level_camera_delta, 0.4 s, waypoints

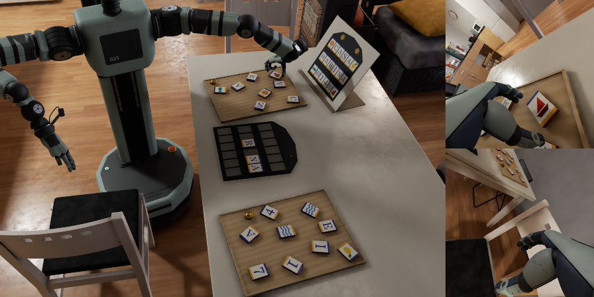R -536 1038 912, 0 100 0, 68 0 -73, 66, tips 13 0 105, 20 79 105, 5 79 105, -8 34 56. L 252 1120 1546, -1 100 0, 80 0 -60, 66, tips 12 0 104, 20 -78 106, 6 -79 105, -8 -34 55. Base. Camera 1170, 0 73 69, 100 0 0

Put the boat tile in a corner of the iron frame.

R499500500500500500501t500500500i500501500m500500500r500500500 L502502512500495500501t500500500i500500500m500500500r500500499 B500500500
